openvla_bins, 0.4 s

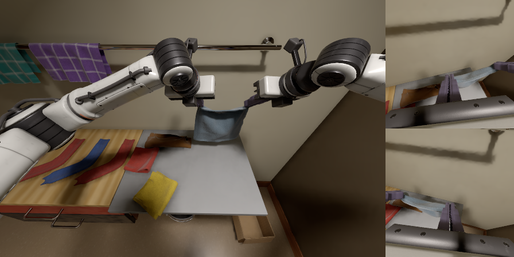R 210 -94 480, -17 7 98, 98 -2 18, 4. L 27 -94 482, 24 8 97, 97 2 -24, 3. Base. Head 0 42. Camera 1304, 0 -74 -67

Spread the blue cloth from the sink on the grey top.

133 143 152 119 128 128 7 132 142 152 119 129 128 0 128 128 128 128 128
